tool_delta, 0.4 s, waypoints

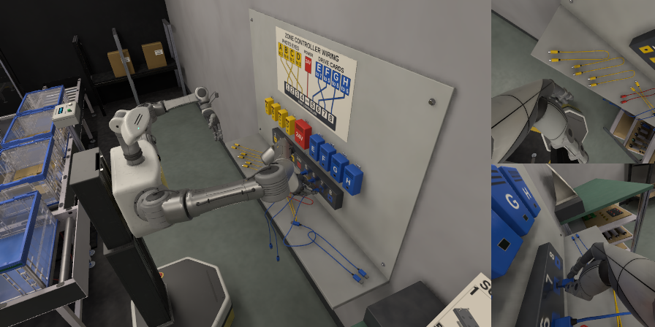R 207 919 985, 77 62 17, 3 24 -97, 0, tips 17 41 134, 21 66 137, 7 49 67, -11 47 59. L -249 866 1448, 11 38 -92, -24 -89 -40, 104, tips 9 10 133, 25 -112 135, 6 -113 135, -11 -113 131. Base. Camera 1856, -6 60 80, 100 10 0

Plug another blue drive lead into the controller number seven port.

R500501501500499500500t506524491i500475490m500500500r500500500 L500500500i500500500m500500500 B500500500
